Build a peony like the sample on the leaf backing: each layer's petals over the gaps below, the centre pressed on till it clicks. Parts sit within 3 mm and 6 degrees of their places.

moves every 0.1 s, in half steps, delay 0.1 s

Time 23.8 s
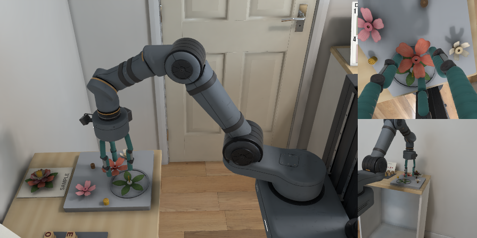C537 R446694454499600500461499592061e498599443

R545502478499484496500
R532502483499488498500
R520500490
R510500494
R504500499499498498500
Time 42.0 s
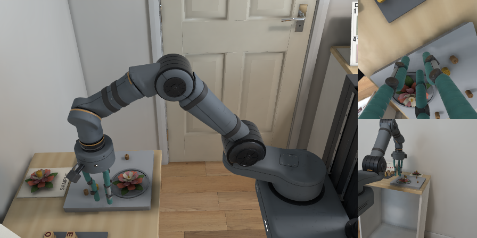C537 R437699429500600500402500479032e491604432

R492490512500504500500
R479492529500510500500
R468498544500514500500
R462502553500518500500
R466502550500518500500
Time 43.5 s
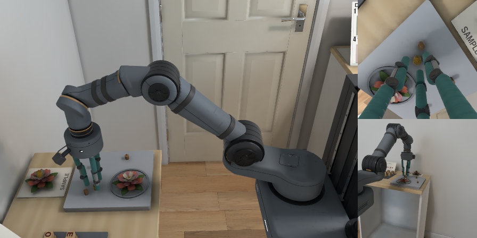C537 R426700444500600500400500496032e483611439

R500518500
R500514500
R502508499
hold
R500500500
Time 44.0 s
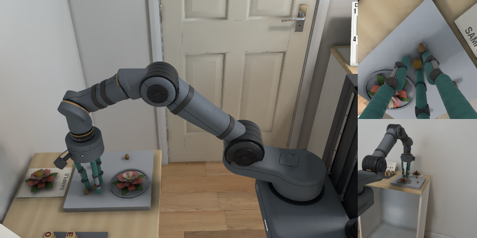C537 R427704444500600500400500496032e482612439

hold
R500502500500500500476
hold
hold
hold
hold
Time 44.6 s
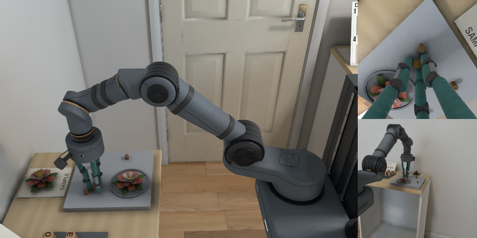C537 R427704444500600500400500496018e482612439

hold
hold
hold
hold
hold
R500490500
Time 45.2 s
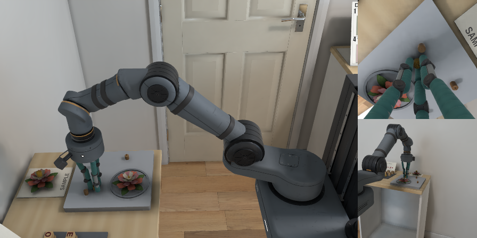C537 R427704444500600500400500496015e482612439

R500478500
R503462501
R507454502
R523460504
R546476508
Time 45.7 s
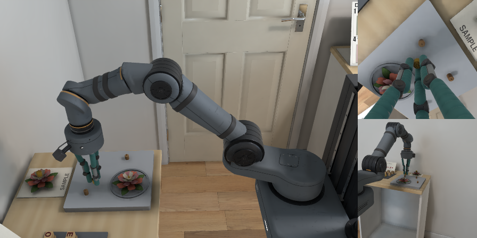C537 R428696444500600500400500496015e484610439

R567490513
R579498517
R576500514
R564500512
R549502509
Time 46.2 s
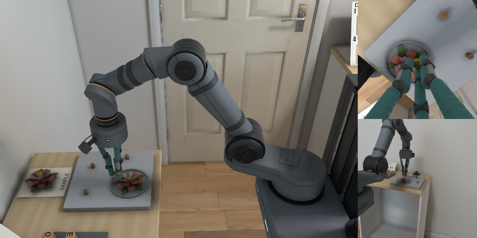C537 R446694448499600500400499496015e499599441

R534502506e524490512
R520500503
R510500503
R503500501
hold
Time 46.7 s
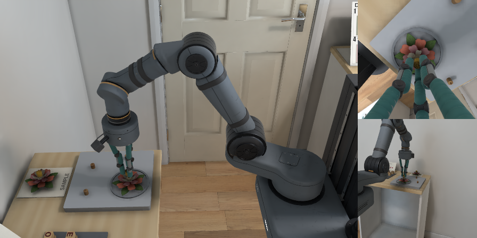C537 R452694449500600500400500496015e505596444

hold
R502502499
R502506499
R500510500
R500512500
R500512500
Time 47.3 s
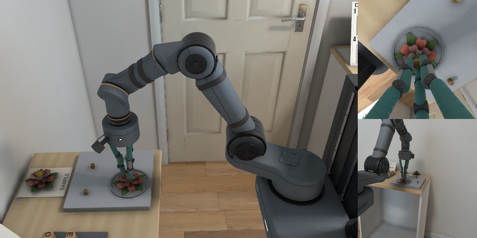C537 R453695449500600500400500496015e505596444

R500514500
R500516500
R500516500
R500518500
R500522500
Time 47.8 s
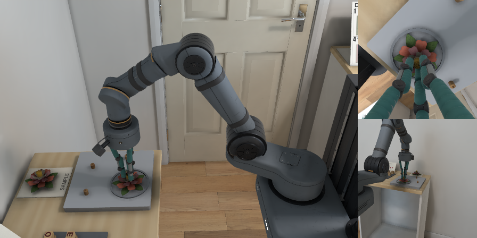C537 R453698449499600500400499496015e504596444

hold
R500518500
R500512500
R500504500
R500498500
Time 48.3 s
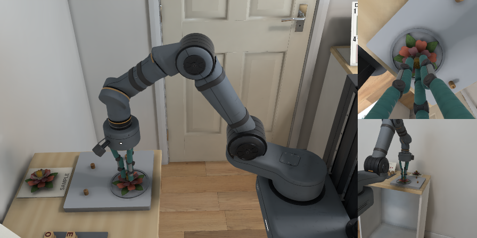C537 R453698449500600500400500496015e504596444

R500494500
hold
hold
hold
R500502500
hold
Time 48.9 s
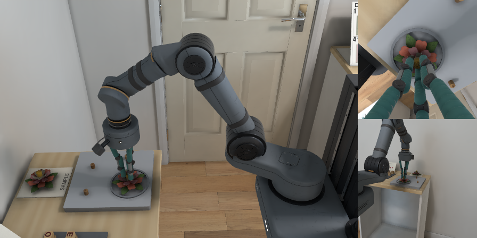C537 R453697449500600500400500496015e504596444

R500502500
R500502500500500500510
R500502500500500500506
hold
hold
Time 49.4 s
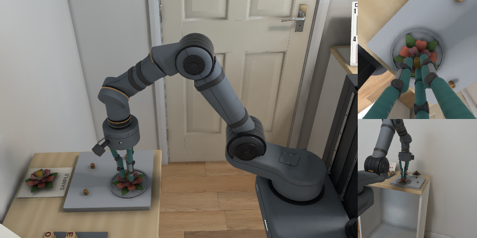C537 R453697449500600500400500496021e504596444

R500498500
R500490500
R500478500501500502500
R498464501501500508500
R498456501500500517540
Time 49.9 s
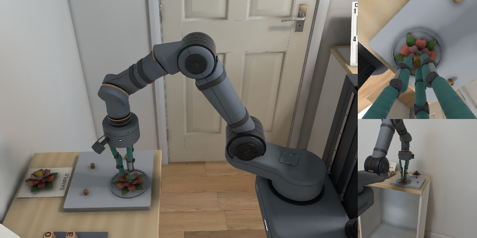C537 R452694449499600500400499496021e505596443

R502452499502500527540
R506452498502500533540
R511452496501500536540
R518452497501500536537
R520452497500500534500
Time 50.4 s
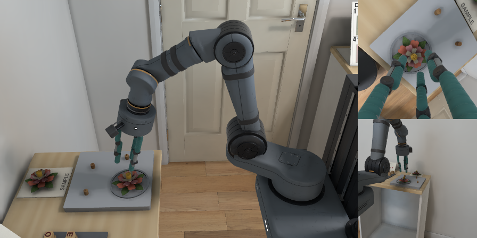C537 R454682448471596502404471496046e526588443

R522456496501500532500
R520462497501500525500
R518468495501500519500
R514476497501500513500e548506520
R509484496501500508500e529504536
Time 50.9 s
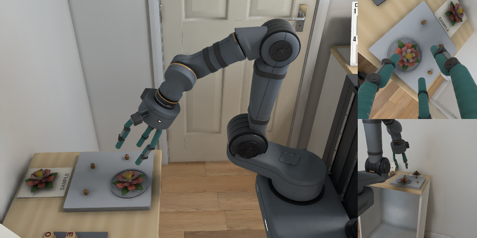C537 R459671447448585503415448495070e552588442

Re513500527
R500498500
hold
hold
hold
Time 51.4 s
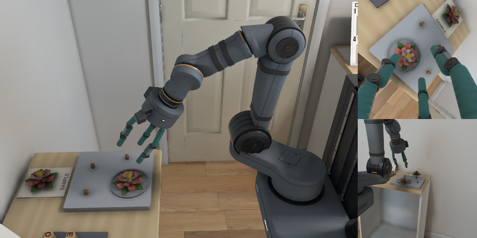C537 R460669447446584503416446495070e556588447

hold
hold
hold
hold
hold
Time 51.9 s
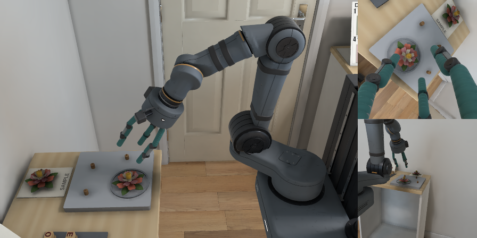C537 R460669447446584503416446495070e556588447

hold
hold
hold
hold
hold
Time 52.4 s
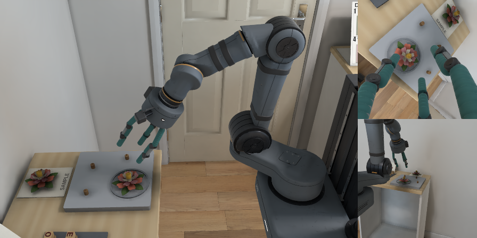C537 R460669447446584503416446495070e556588447

done
